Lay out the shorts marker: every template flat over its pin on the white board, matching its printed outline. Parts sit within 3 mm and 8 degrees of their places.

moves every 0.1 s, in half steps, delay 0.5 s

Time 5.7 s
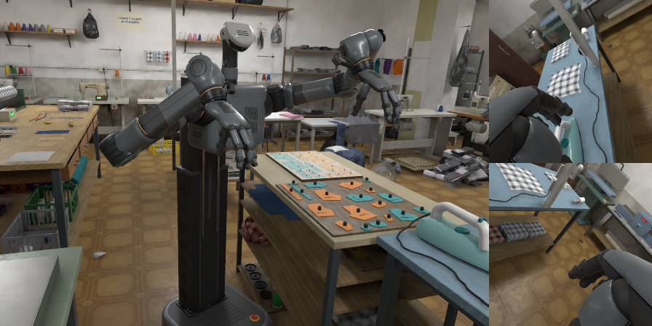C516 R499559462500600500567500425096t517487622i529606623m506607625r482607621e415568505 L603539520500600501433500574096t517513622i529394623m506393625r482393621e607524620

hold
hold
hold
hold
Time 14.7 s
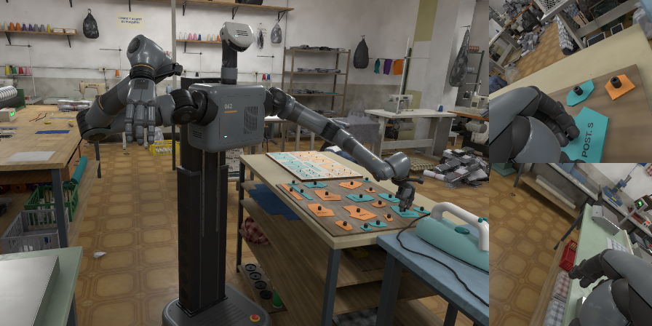C516 R447549470500600499513499401096t517487622i529606623m506607625r482607621e385558537 L670638582500600500432500426027t517475624i525431625m506432625r487460567e603575639

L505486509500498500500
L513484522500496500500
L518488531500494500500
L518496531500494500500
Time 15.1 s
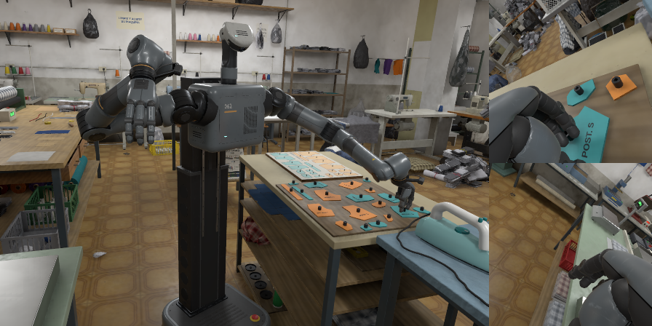C516 R447549471500600499513499401096t517487622i529606623m506607625r482607621e385558537 L670638582500600500432500426027t517475624i525431625m506432625r487460567e603575639

L515502526500494500500
L510508517500496500500
L505514509500498500500
L501512504500498500500
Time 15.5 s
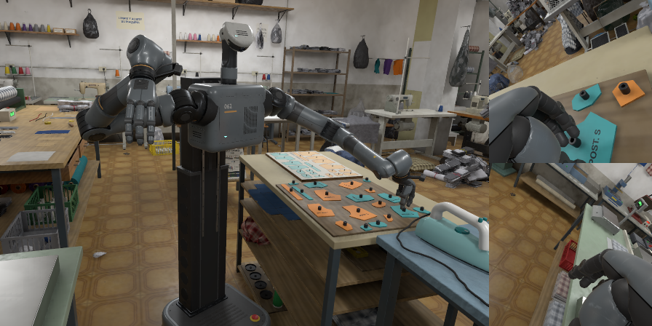C516 R447549471500600499513499401096t517487622i529606623m506607625r482607621e385558537 L672635586500600500434500425027t517475624i525431625m506432625r487460567e604574641

hold
L500500500
hold
L500500500
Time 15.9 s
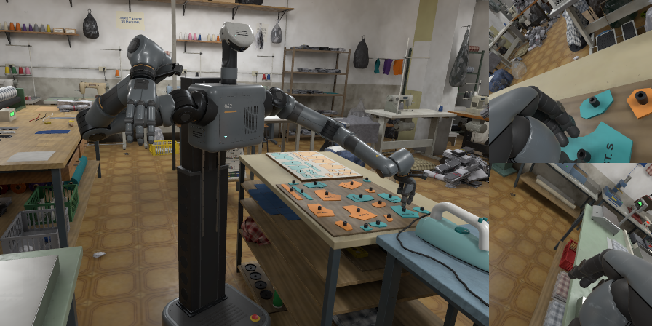C516 R447549471500600499513499401096t517487622i529606623m506607625r482607621e385558537 L675637590500600500437500423027t517475624i525431625m506432625r487460567e603574642

L500504500
L502510498
L502512498
L500510498
L500512500
L500512500
